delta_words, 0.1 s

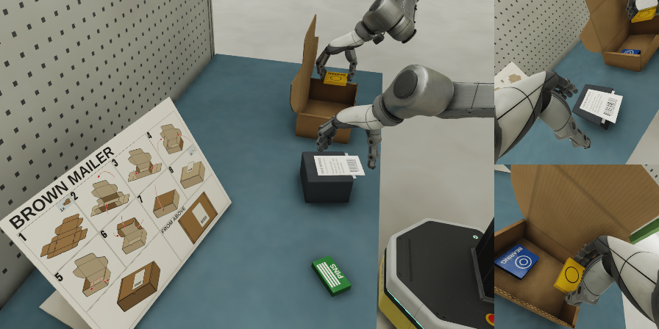R 283 565 1134, 1 100 2, -96 1 28, 65, tips 12 8 134, 25 89 135, 7 89 135, -10 89 131. L 230 528 688, 2 100 4, 78 1 -63, 97, tips 9 6 134, 25 -108 135, 6 -108 136, -11 -108 132. Base. Camera 1540, 0 63 77, 100 0 0

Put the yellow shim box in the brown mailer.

R left 7 down 52 near 3 tipaway 0 close 15t499522498i499488499m500493499r500497500 L left 16 down 17 near 51 cw 6 open 2t500501500i500498500m500498499r500498500 B500500500
